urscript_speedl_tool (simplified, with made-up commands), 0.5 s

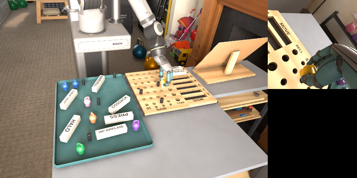R 151 462 685, -1 100 0, 47 1 -88, 21, tips 13 22 105, 18 55 105, 3 55 105. Base. Camera 548, 3 60 80, 100 -5 0

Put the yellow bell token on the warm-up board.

speedl(in_tool([0.059, 0.038, 0.045, 0.00, 0.00, -0.40]), a=5)
rq_move(237)
set_thumb([0.000, 0.000, 0.000])
set_index([0.000, 0.000, 0.000])
set_middle([0.000, 0.000, 0.000])
set_base([0.000, 0.000, 0.000])
